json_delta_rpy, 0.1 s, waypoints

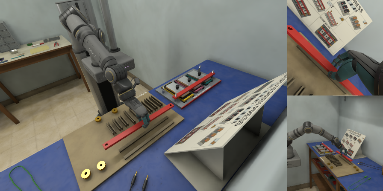R 636 -83 853, 4 0 -100, 100 2 4, 17, tips 13 25 104, 20 55 106, 6 55 105. Base. Camera 941 -258 1288, -65 41 -64, 59 80 -9

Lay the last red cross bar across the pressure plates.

{"arm": {"position": {"x": -17.8, "y": 15.5, "z": 26.8}, "rotation": {"roll": 0.1, "pitch": -0.5, "yaw": -0.5}, "grip": 0.04, "thumb": {"thumb_x": 1.0, "thumb_y": 12.0, "thumb_z": -3.7}, "index": {"index_x": -0.8, "index_y": -5.9, "index_z": -1.5}, "middle": {"middle_x": -0.3, "middle_y": -5.8, "middle_z": -2.3}}, "base": {"forward": -0.1, "left": -0.6, "turn_left": 0.0}}
